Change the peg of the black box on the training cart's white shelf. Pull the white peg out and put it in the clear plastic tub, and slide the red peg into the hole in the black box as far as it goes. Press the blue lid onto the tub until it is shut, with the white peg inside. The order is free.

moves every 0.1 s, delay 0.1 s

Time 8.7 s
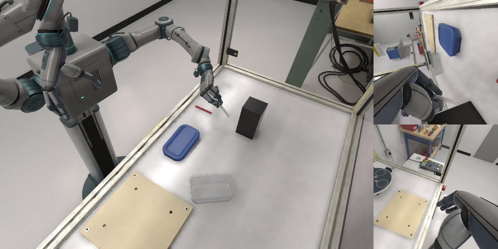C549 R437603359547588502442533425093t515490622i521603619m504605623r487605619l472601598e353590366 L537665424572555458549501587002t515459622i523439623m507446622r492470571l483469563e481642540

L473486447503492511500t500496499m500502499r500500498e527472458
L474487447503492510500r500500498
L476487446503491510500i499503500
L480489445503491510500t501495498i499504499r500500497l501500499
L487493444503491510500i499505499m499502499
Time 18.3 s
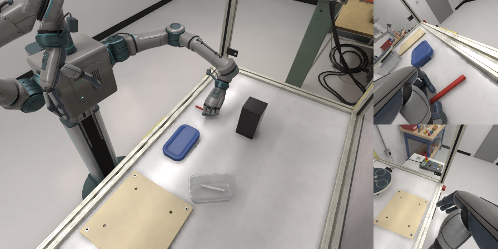C549 R437603359547588502442533425093t515490622i521603619m504605623r487605619l472601598e352590366 L533697440500600500555500584006t518470604i518435605m506464587r492468578l482467571e493643522

hold
Lr500501500
Li499498501
Lt500495500i500504500
Lr500500499
hold
L501501501t500497500i501504500
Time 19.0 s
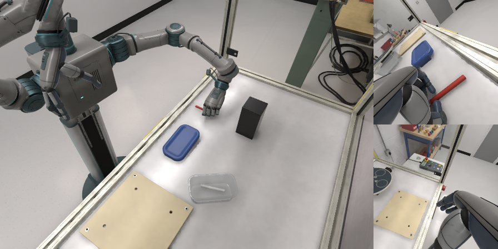C549 R437603359547588502442533425093t515490622i521603619m504605623r487605619l472601598e352590366 L533697440500600500555500584000t517467604i518438604m506464587r492469579l482467571e493643522

Li501504500
Lt500498500i501504500
Lt500498500i500504499
Lt500501499i500501499
Lt500498498i500503498m500501497r500501496l501501497
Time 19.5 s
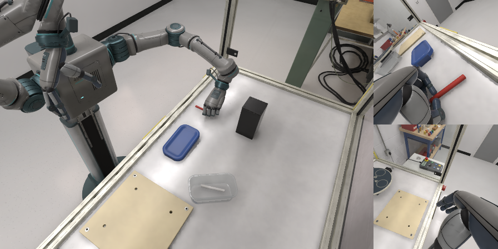C549 R437603359547588502442533425093t515490622i521603619m504605623r487605619l472601598e352590366 L533697440500600500555500584000t517464604i519443604m506464587r492469578l482467571e493643522

Lm500502496
Lt501496498i501503498m500502496r500501496l502501496
Li501504499m500502496r500501496l502501496
Lt500497499m500502496r500501496
Lm500501496r500501496l501501496
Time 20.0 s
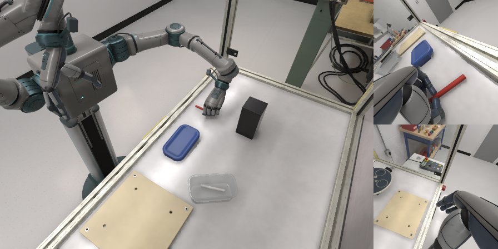C549 R437603359547588502442533425093t515490622i521603619m504605623r487605619l472601598e352590366 L533697440500600500555500584000t518463603i520443603m506466582r492470574l483469565e493643522

Li500504498m500501496r500501496l501501496
Lm500501496r500501496l501500497
Lm500501496r500501496l501500498
hold
Lm500500497r500500497l500499499
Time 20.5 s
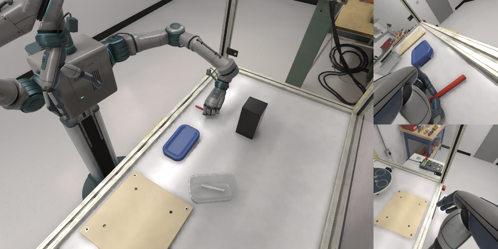C549 R437603359547588502442533425093t515490622i521603619m504605623r487605619l472601598e353590366 L533697440500600500555500584000t518463604i519443604m507468574r492471568l483469559e493643522

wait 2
L500500500m500499499r500500497
L500499500
L500497500
L500493500
L500489500t500496498i501504498r499499498
L500487499
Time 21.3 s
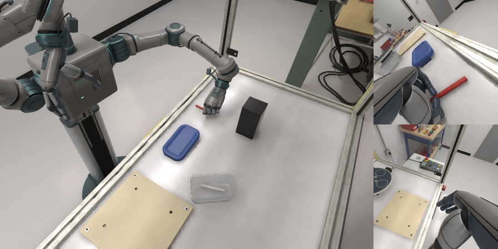C549 R437603359547588502442533425093t515490622i521603619m504605623r487605619l472601598e352590366 L533695441500600500555500584000t517463604i519444603m507467573r492471566l483469559e492642522

L500485499501498501500
L501483499502495503500
L503485498503488505500
L504489497505482508500
L504492497506478510500
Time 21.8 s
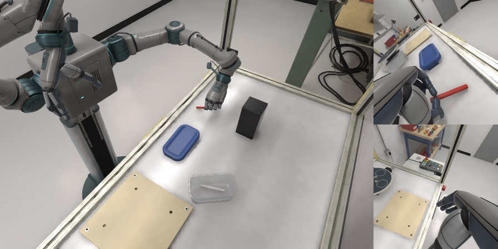C549 R437603359547588502442533425093t515490622i521603619m504605623r487605619l472601598e352590366 L533687440495600503543499590000t517463604i520445603m507467573r492471566l483469559e493640521

L504495497507475511500
L505495497507474511500
L505495497507474511500
L505495497507474511500e500500500
L505496497508474511500
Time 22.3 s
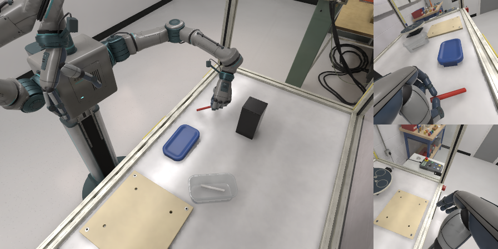C549 R437603359547588502442533425093t515490622i521603619m504605623r487605619l472601598e353590366 L535683438470595508498491600000t517463604i520445603m507467573r492471566l483469559e493638521

L505496498508474511500
L504495498507474511500
L504495498507473511500
L504496498507474511500t501495497
L504496498507474511500
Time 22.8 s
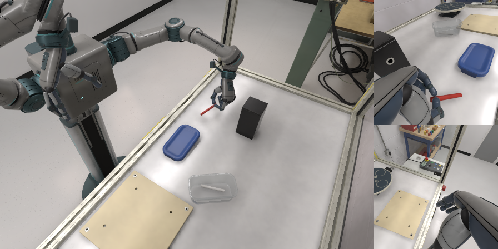C549 R437603359547588502442533425093t515490622i521603619m504605623r487605619l472601598e353590366 L537680437448585500454472584000t517463604i520445603m507467573r492471566l483469559e492635520

L504496498507474511500
L504495498507474511500
L504495499508474512500
L503496499508474511500
L503496499507474511500e500497499
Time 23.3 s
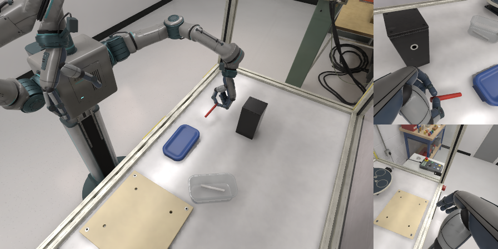C549 R437603359547588502442533425093t515490622i521603619m504605623r487605619l472601598e353590366 L538678435435573482429449548000t518462604i520445603m507467573r492471566l483469559e492631520

L503495499507474511500
L503496500508474512500
L503495499508474512500
L503495499507474511500
L502495499507474511500
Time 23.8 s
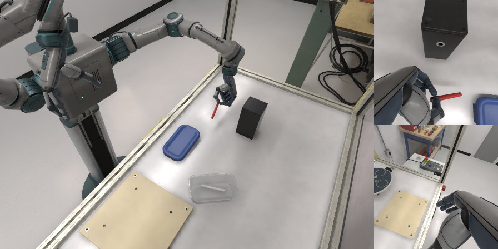C549 R437603359547588502442533425093t515490622i521603619m504605623r487605619l472601598e353590366 L540675434435563458429429503000t518462604i520445603m507467573r492471566l483469559e492627518

L501495499508474511500
L502495498508474511500e500493493
L502495498507474511500
L501496499507477510500
L501496499506481509500
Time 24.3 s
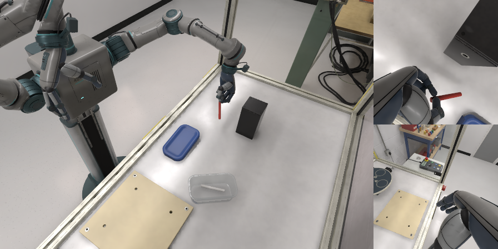C549 R437603359547588502442533425093t515490622i521603619m504605623r487605619l472601598e353590366 L541672433449558437454419463000t518462604i520445603m507467573r492471566l483469559e491623515

L501498499503488506500
L500499500502493503500
L500499500
hold
hold
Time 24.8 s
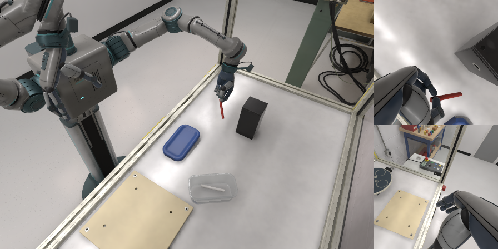C549 R437603359547588502442533425093t515490622i521603619m504605623r487605619l472601598e353590366 L542671432456558431468418452000t518462604i520445603m507467573r492471566l483469559e491621513

hold
Le497488495
Le494479491
L500500500e493478490
Le493478488
Le492478485
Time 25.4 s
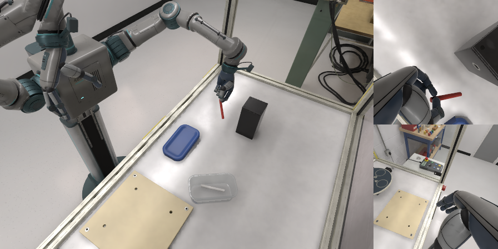C549 R437603359547588502442533425093t515490622i521603619m504605623r487605619l472601598e353590366 L542671432455558432468418452000t518462604i520445603m507467573r492471566l483469559e488612509

Le491480484
Lt501495496i500503499e491481482
Le491481480
Le491482478
L500500501e491485477
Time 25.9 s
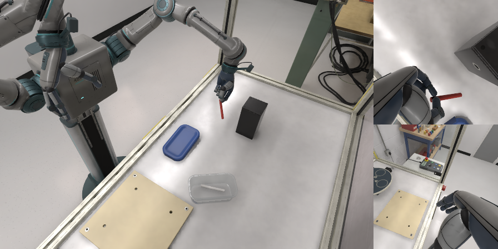C549 R437603359547588502442533425093t515490622i521603619m504605623r487605619l472601598e353590366 L542671432455558432468418452000t518462604i519444604m507467573r492471566l483469559e483601499

Le491487476
L500500501500499501500e490489474
Le491491473
Le491493472
Le491495472
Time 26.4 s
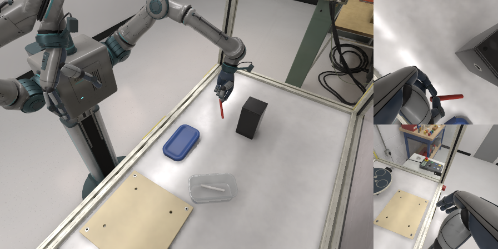C549 R437603359547588502442533425093t515490622i521603619m504605623r487605619l472601598e353590366 L542671432455557431469418452000t518462603i519444604m507467573r492471566l483469559e478595485

Le492498472
Le492500472
L501500500t499496498i501505497e492502472
Le493504471
Le493506473
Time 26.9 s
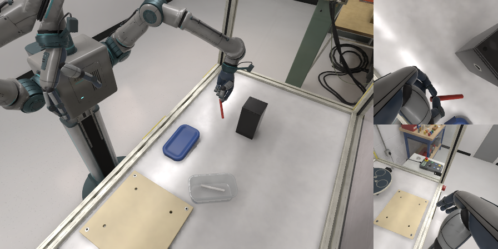C549 R437603359547588502442533425093t515490622i521603619m504605623r487605619l472601598e353590366 L542671432455557431469418452000t518462603i519444604m507467573r492471566l483469559e473596469

L500500500500499499500e493504481
L500500501499498498500e494499492
L500499502498496497500
L499499502497494495500
L499500501497493495500
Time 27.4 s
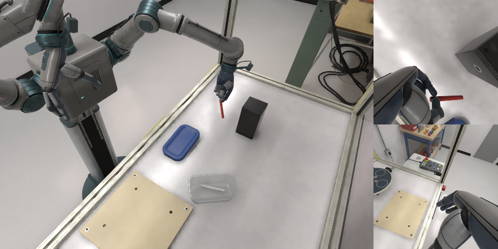C549 R437603359547588502442533425093t515490622i521603619m504605623r487605619l472601598e352590366 L542671432461557428468418453000t517462604i519444604m507467573r492471566l483469559e469594464

L500499500497492495500
L500500501497492494500
L499500501496492494500
L499500501496493494500
L500499501497493494500
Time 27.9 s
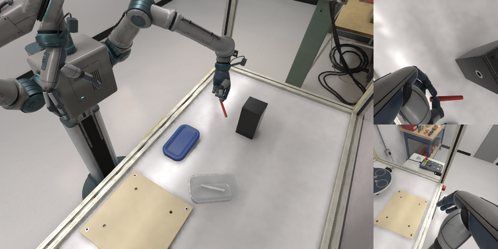C549 R437603359547588502442533425093t515490622i521603619m504605623r487605619l472601598e353590366 L542670432478555420466418454000t517462604i519444604m507467573r492471566l483469559e462590464

L499499501497492495500
L499499500497492495500
L499500500497493494500
L500500500496493494500
L500500501496492495500
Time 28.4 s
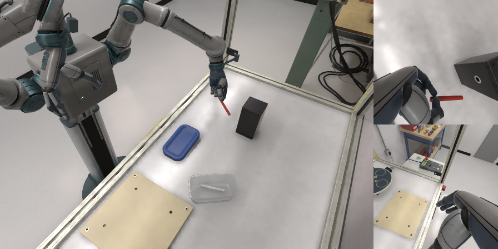C549 R437603359547588502442533425093t515490622i521603619m504605623r487605619l472601598e353590366 L543670432495551414463419454000t517462604i519444604m507467573r492471566l483469559e456587463

L499500501497492495500e489497497
L499500500497492494500
L499499500497493494500
L500500500496493494500
L500500500496493494500
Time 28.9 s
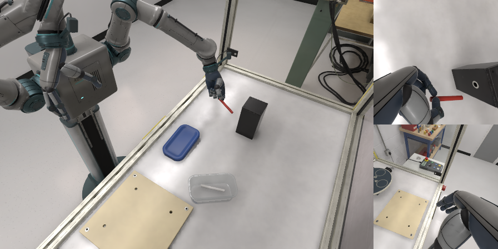C549 R437603359547588502442533425093t515490622i521603619m504605623r487605619l472601598e353590366 L543669432513545411462420454000t517462604i519444604m507467573r492471566l483469559e451584463

L500500500497492495500
L499500500497492495500
L499500500496493494500e494497502
L499500500496493494500
L500500500496492495500
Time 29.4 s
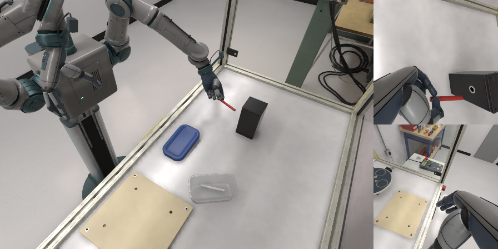C549 R437603359547588502442533425093t515490622i521603619m504605623r487605619l472601598e353590366 L544669432530536411459421455000t517462604i519444604m507467573r492471566l483469559e448583465

L500500500497492495500
L500500500497494495500
L499500500498496497500e500498505
L499501500499498499500
L500500500
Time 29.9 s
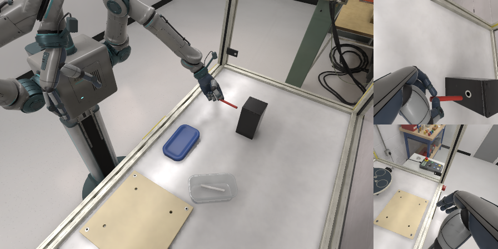C549 R437603359547588502442533425093t515490622i521603619m504605623r487605619l472601598e353590366 L544669432542528414459421454000t517462604i519444604m507467573r492471566l483469559e447581467

hold
hold
L502500498500498500500
L504499497499497501500
L506499494499495503500
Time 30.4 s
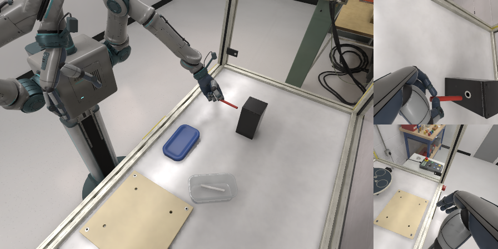C549 R437603359547588502442533425093t515490622i521603619m504605623r487605619l472601598e353590366 L545669432544528415460421454000t517462604i519444604m507467573r492471566l483469559e447582466

L508499493499493504500t501497498i501505496
L507499494499493503500t501497499i501504497
L504499496499495502500t501497499i501503498r500500498
Lt500497500
hold
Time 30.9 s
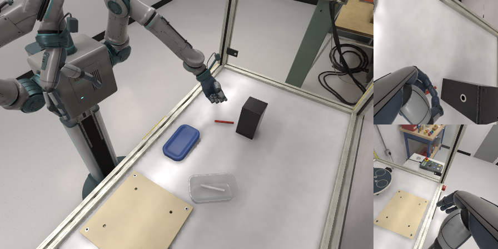C549 R437603359547588502442533425093t515490622i521603619m504605623r487605619l472601598e353590366 L548668429550529419469418452000t518459602i520448602m507467573r492471566l483469559e447582465

hold
hold
Lt501496498i500504498m500500499l501500500e503498508
Lt501499500i500502500e511494526
Lt500499500i500502499m500500502r500500501l501500502e516494538
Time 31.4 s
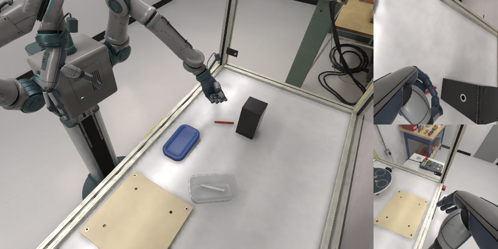C549 R437603359547588502442533425093t515490622i521603619m504605623r487605619l472601598e352590366 L548668429551529419469418452000t518459603i520448602m507467572r492471565l483469558e450581470

Lm500500504r500500502l501500504e515496536
Lm500500505r499500503e511499527
Ll500500504e508500518
Lm500499502r499500501
L500500499e503501506
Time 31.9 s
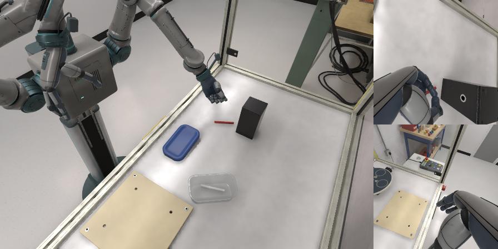C549 R437603359547588502442533425093t515490622i521603619m504605623r487605619l472601598e353590366 L548668429551529419469418452000t517459603i520448602m507467577r492471570l482469562e455580483

Le503501506
L500500500i500501498
hold
hold
hold
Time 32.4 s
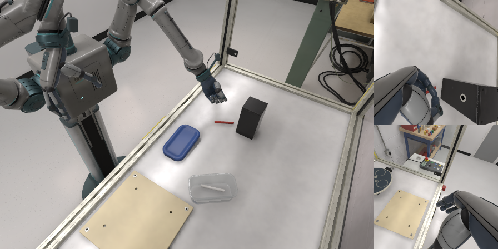C549 R437603359547588502442533425093t515490622i521603619m504605623r487605619l472601598e353590366 L548668429551529419469418452000t517459603i520447602m507466578r491471570l482469563e456580484

Le502501505
Li500502499
Le502501506
Le502501506
Li500502500m500500501r500499500e502501504
L499501499502500501500t500504502i499496501m500499503r500499503l501500503e500500500
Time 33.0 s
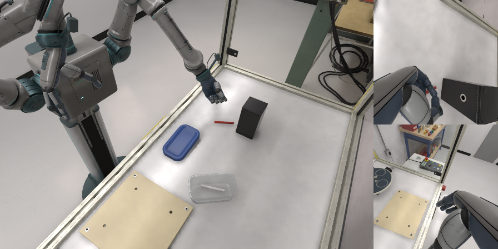C549 R437603359547588502442533425093t515490622i521603619m504605623r487605619l472601598e353590366 L548668429551529419469418452000t517459603i520447602m507466578r491471570l482469563e456580485

L499502499506501504500t499509501i498489503m500498504r500498504l500499506e497500491
L498505498513501507500t499511501i498487503m500497505r500498504l500499506e492501475
L497508498519500510500t501510501m500499503r500499503l500498506e490503463
L496509495522501513500m500499503r500500502l500499502e492508458
L496511494524501514500t501502500i500498500l500499502e497513457
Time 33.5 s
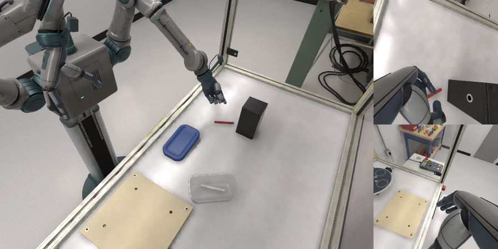C549 R437603359547588502442533425093t515490622i521603619m504605623r487605619l472601598e353590366 L546672428545551427477427435006t517470605i518435605m507464583r492468576l482468569e452582471

L496512494525501515500t500500499m500500502r500500501
L496512493525502515500
L496513493525502515500m499500502
L495513493526502515500
L495514492525502514500
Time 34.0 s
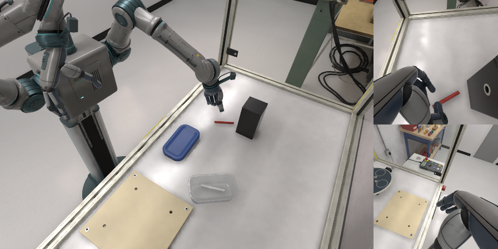C549 R437603359547588502442533425093t515490622i521603619m504605623r487605619l472601598e352590366 L543680426523589460490461408008t518471604i518433605m506464586r492468578l481468570e457594452

L496513493523501513500
L497512495521501512500
L498510496517501510500
L498507497510501506500
L498504499505501503500
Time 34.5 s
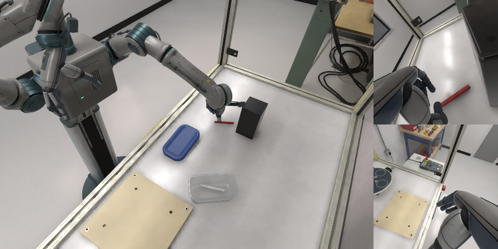C549 R437603359547588502442533425093t515490622i521603619m504605623r487605619l472601598e352590366 L540686424503600497493497400008t518471604i518433605m506464586r492468578l481468570e466611443

L499501500
hold
hold
hold
L500503500t500499500i500501500
L500508501
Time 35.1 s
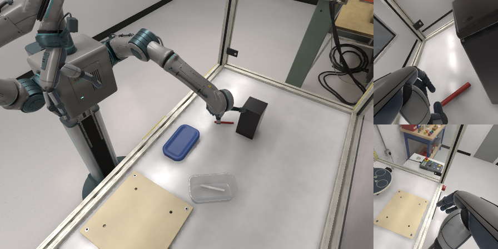C549 R437603359547588502442533425093t515490622i521603619m504605623r487605619l472601598e353590366 L540687424501600500492500400008t518471604i518433605m506464586r492468578l481468570e467612442

L500514501500500501500
L500518501
L500518501
L500514501
L499510500
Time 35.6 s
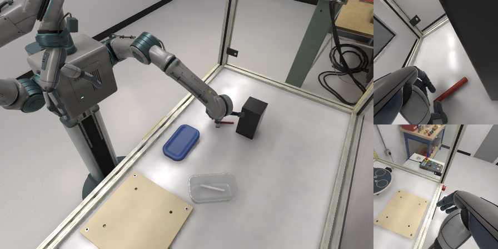C549 R437603359547588502442533425093t515490622i521603619m504605623r487605619l472601598e352590366 L540695425500600500492500400007t518470604i518434605m506464586r492468578l481468570e468616441

L499507500
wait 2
Li499499501
hold
Lt500496500i500504501
L500503499t500495500i500504500
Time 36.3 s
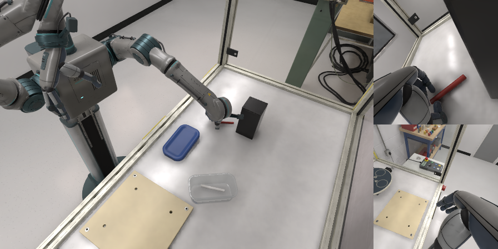C549 R437603359547588502442533425093t515490622i521603619m504605623r487605619l472601598e353590366 L540696425501600500492500400006t517470604i518435604m506464586r492468578l481468570e468617441

L500502499
Li501504500
Lt500498500i500504500
hold
Lt500498500i500504499
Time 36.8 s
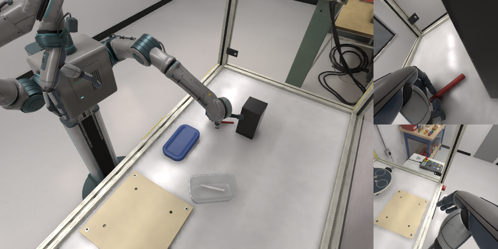C549 R437603359547588502442533425093t515490622i521603619m504605623r487605619l472601598e352590366 L540696425501600500492500400000t517465604i519441604m506464586r492468578l481468570e468617441

Lt500497500i501504499
Lt500500499i500501499l501500500
Lt501498498i501503498m501502496r500501496l501501497
Ll502501496
Lt501496499m501502496r500501496
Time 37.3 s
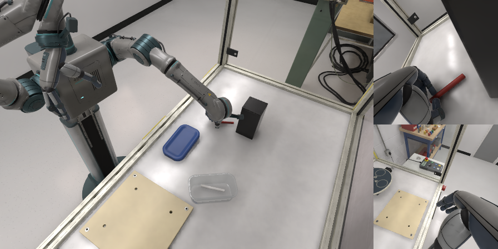C549 R437603359547588502442533425093t515490622i521603619m504605623r487605619l472601598e352590366 L540697425500600500492500400000t518463603i519443603m506465585r492469576l482468569e468617441

Lt500497499i500504499m500502496r500501496l502500496
Lm500502496r500501496l501500496
Lm500501496r500501496
Lm500501496r500501496l501501496
L500500500m500501496r500501496l501500496
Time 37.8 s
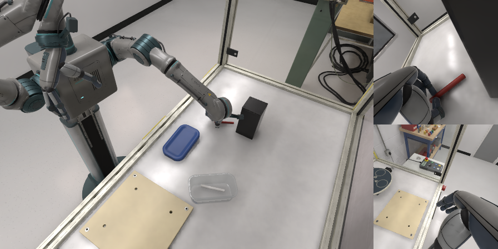C549 R437603359547588502442533425093t515490622i521603619m504605623r487605619l472601598e352590366 L540697425500600500492500400000t518463604i519443603m507467579r492470571l483469563e468617441

L500499500
L500497500m500500497r500500496
L500494500
L500490500
L500486500m500500498r499500497
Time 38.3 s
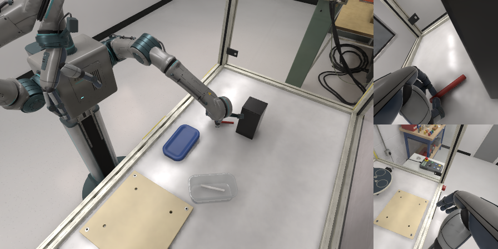C549 R437603359547588502442533425093t515490622i521603619m504605623r487605619l472601598e353590366 L540695425500600499492499400000t518463604i519443604m507467574r492471566l483469559e468615442

L500482501498501501500
L501479502495502502500
L501476504489505503500e498473520
L502473506483508505500
L502471509479511507500
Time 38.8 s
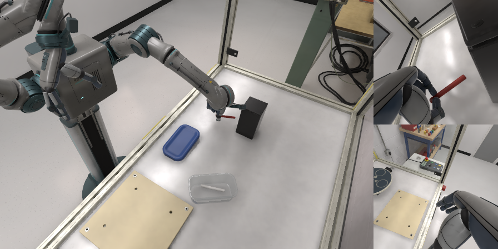C549 R437603359547588503442533425093t515490622i521603619m504605623r487605619l472601598e353590366 L540683426496599487487487402000t518463604i519443604m507467573r492471566l483469558e467603450

L503474510477512508500
L503479509475512508500
L503486508475512508500
L503492508475513508500
L504497508476512508500
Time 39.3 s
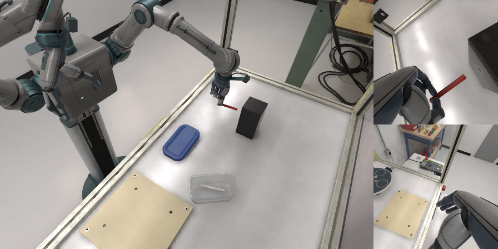C549 R437603359547588502442533425093t515490622i521603619m504605623r487605619l472601598e353590366 L541671429475582449471444423000t518463604i519443604m507467573r492471566l483469558e472592475

L503500507478511508500
L503501505481509506500
L502501504488506504500
L501500502493503502500
hold
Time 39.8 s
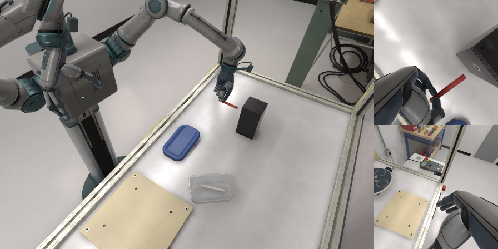C549 R437603359547588502442533425093t515490622i521603619m504605623r487605619l472601598e353590366 L542670432456559432468419451000t518463604i519443604m507467573r492471566l483469558e479597490

L500500500499500500500
hold
hold
L502500499
L504500497
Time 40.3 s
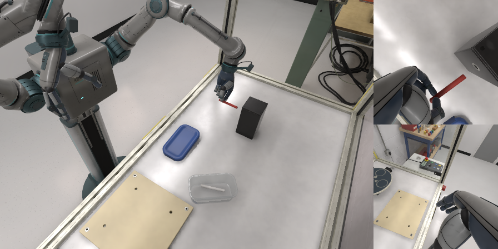C549 R437603359547588502442533425093t515490622i521603619m504605623r487605619l472601598e353590366 L542670432456557431468418452000t518463604i519443604m507467573r492471566l483469558e479597490

L507500496500499499500
L508499495
L507499495499499499500
L505500497
L503500499
